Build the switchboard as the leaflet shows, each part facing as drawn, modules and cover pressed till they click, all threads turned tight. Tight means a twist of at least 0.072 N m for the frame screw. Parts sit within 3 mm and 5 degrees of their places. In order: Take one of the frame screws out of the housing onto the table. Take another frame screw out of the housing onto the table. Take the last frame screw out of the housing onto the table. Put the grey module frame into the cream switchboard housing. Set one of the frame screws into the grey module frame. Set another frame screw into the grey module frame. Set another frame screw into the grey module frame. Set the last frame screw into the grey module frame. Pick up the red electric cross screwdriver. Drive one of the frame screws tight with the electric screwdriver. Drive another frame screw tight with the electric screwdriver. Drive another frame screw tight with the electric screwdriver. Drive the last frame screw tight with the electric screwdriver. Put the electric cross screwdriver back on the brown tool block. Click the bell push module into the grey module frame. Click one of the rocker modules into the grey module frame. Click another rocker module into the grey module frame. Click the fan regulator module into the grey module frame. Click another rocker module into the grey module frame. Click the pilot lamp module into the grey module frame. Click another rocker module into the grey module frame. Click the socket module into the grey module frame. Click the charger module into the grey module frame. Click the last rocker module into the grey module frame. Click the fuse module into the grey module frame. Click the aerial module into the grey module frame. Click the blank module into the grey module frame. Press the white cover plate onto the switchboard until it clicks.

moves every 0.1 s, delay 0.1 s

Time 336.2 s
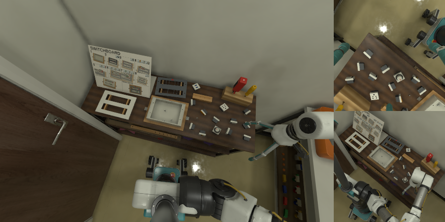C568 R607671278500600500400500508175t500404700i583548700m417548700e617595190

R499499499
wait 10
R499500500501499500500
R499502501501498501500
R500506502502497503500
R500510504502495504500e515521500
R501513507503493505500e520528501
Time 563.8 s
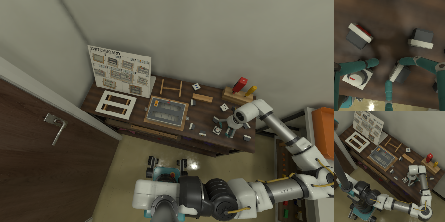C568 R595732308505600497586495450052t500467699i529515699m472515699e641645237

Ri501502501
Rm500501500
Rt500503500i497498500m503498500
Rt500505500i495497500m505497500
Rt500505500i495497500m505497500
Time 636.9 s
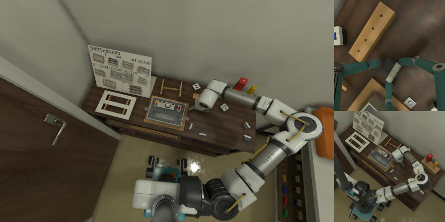C568 R550728347503596528491528405045t500472700i526513700m474514700e618626282

R499507499
Ri484498497
Rm516497497
hold
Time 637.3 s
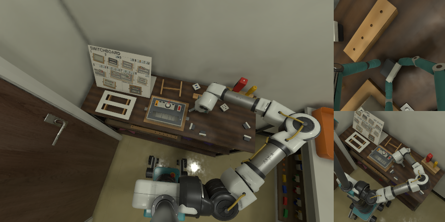C568 R550732347502596529494529404045t500472700i526514700m474514700e618628282

Ri483498497m517497497
Rm517497496
Ri482499496m518497496
hold
Ri481498496
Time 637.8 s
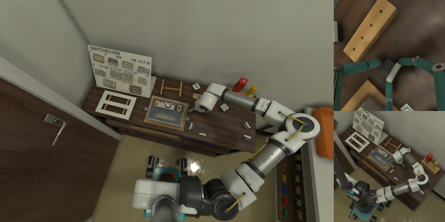C568 R550732347502596529494529404045t500472700i526514700m474514700e618628282

Rm519497495
Rt500497500i483500496m516499496
Rt500491500i489503496m511502496
R499499500t500490500i491505497m508504497
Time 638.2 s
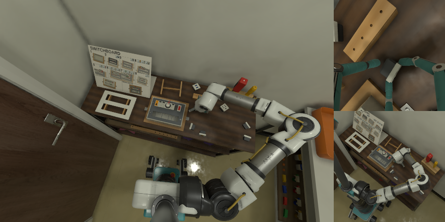C568 R550732347502596529494529404047t500470700i526515700m474514700e618628282

Ri493504497m507504497
Rt500498500i494502498m506503498
Ri495501498m505501498
Ri496500499m504500499
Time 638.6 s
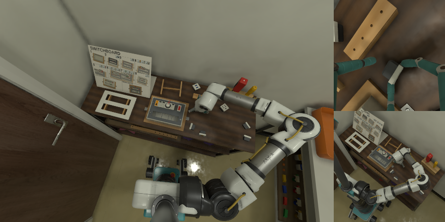C568 R550732347502596529494529404057t500462700i526520698m473520698e618628282

R499498500i498500500m503499499
Ri499499500m502499500
Ri500499500m501499500
Ri500499500m500499500
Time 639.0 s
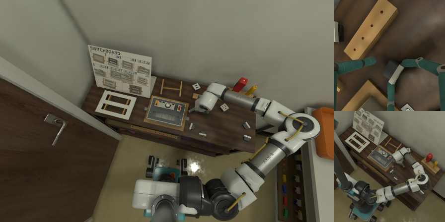C568 R550732347502596529494529404058t500462700i527520698m472520698e618628283

Ri501499501m499499501
Ri502499501m499499501
Ri503499501m498500501
Ri503500501m496500501
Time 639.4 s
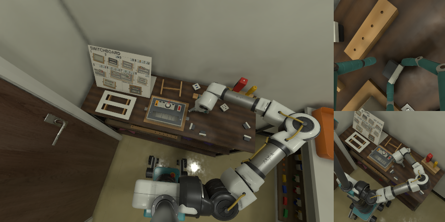C568 R550732347502596529494529404059t500462700i529519699m471519699e618628283

Ri503500500
hold
R499494499499496498500
R499486499499490497500
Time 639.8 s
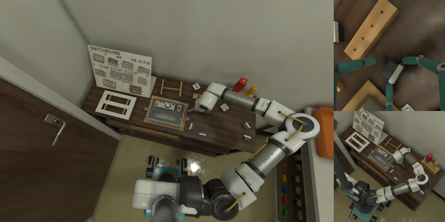C568 R550732347502596529494529404062t500462700i532519699m468519700e618628283

R498480499498476493500
R499480497496459489500e501493495
R499484495494445485500e500493497
R499487495494437484500e499494498
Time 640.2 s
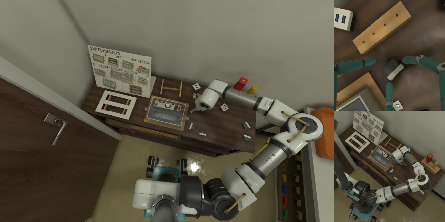C568 R550727347502596526527525407063t500462700i533519699m468519700e618626282

R499489494494434484500
R499490494494434485500
R498491494494434487500
R499492494493433488500e502503499
